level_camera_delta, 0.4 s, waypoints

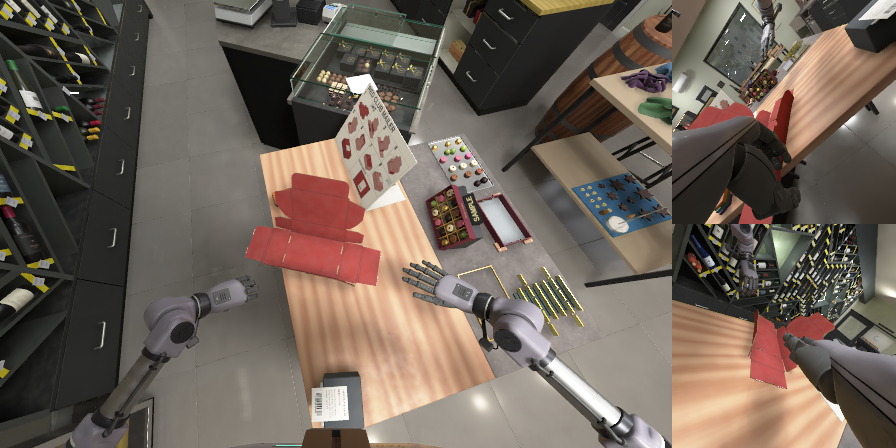R 281 707 80, -20 97 14, -80 -24 55, 29, tips 55 104 74, 30 143 97, 5 153 102, -20 144 98, -44 122 85. L -286 747 80, 3 97 23, -94 10 -32, 32, tips 15 -23 124, 23 -70 125, 5 -70 125, -13 -70 121, -33 -71 109. Base. Head 0 66. Camera 1729, 0 91 41, 100 0 0

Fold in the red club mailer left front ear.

R499500501i500500500m500499501r500500500l500499500 L499499501500500500501t500499500i500500500r500500500l500500500 B512604421 E500500
